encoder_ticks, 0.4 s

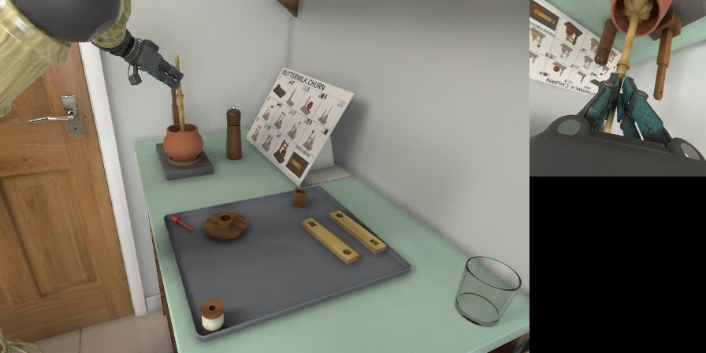R joints 137 34 62 116 69 60 -96, 781 -40 304, 80 8 -59, -11 99 0, 9. Torso joints 638. Base. Camera 235 -982 521, 63 62 -46, 71 -70 3
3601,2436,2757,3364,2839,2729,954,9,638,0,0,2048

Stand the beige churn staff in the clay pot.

3571,2433,2730,3393,2771,2719,1014,0,638,0,0,2048
